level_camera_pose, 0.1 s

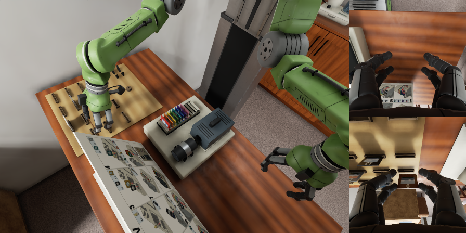R -232 536 316, -23 95 -19, 63 0 -78, 46, tips 19 -31 147, 18 31 147, -18 32 146, -18 -32 147. L 338 472 123, 0 100 1, 62 0 -78, 67, tips 18 41 146, 18 -41 146, -18 -41 146, -18 41 146. Base. Camera 623, 7 83 55, 100 -8 0
R442634329477595481563500422046t500500500i500500500m500500500r500500500 L585618281500600501562500422067t500500500i500500500m500500500r500500500 B500500500

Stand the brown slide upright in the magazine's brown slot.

R452629332476596483563501422047m500498501r500502500 Li500499500m500499500
